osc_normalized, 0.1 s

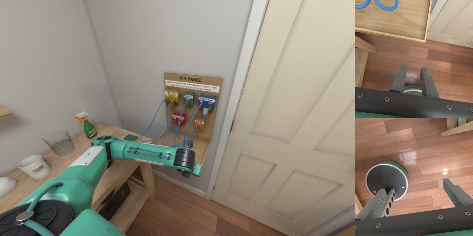R 370 -444 306, 0 0 -100, 0 -100 0, 110. L 503 138 121, 44 -1 -90, 0 -100 1, 26. Base. Head 26 32. Camera 135 38 669, 77 37 -52, 43 -90 0

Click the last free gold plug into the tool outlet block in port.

done
